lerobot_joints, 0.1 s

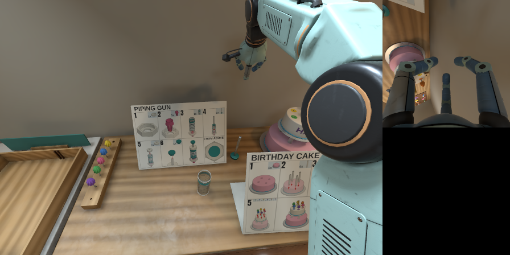R joints 2 18 58 -13 64 24, 638 -77 1198, 49 -23 -84, 77 -34 54, 38, tips 0 -27 146, 23 13 147, -23 14 146. Torso joints 190. Base. Head -6 42. Camera 60 202 1445, 73 -7 -67, -10 -100 0
{"j1.pos": 2.4, "j2.pos": 17.7, "j3.pos": 57.6, "j4.pos": -12.9, "j5.pos": 63.9, "j6.pos": 24.2, "grip.pos": 26, "thumb_x.pos": 0.0, "thumb_y.pos": -27.0, "thumb_z.pos": 146.5, "index_x.pos": 22.9, "index_y.pos": 13.5, "index_z.pos": 146.5, "middle_x.pos": -23.0, "middle_y.pos": 13.5, "middle_z.pos": 146.4, "t1.pos": 190.1, "forward.pos": 0.0, "left.pos": 0.0, "turn_left.pos": 0.0, "pan.pos": -5.6, "tilt.pos": 42.4}

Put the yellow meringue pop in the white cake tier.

{"j1.pos": -2.7, "j2.pos": 15.8, "j3.pos": 60.3, "j4.pos": -13.2, "j5.pos": 64.2, "j6.pos": 24.3, "grip.pos": 26, "thumb_x.pos": 0.0, "thumb_y.pos": -27.2, "thumb_z.pos": 146.4, "index_x.pos": 22.7, "index_y.pos": 13.7, "index_z.pos": 146.2, "middle_x.pos": -23.7, "middle_y.pos": 13.3, "middle_z.pos": 146.2, "t1.pos": 190.1, "forward.pos": 0.0, "left.pos": 0.2, "turn_left.pos": 0.0, "pan.pos": -5.6, "tilt.pos": 42.4}
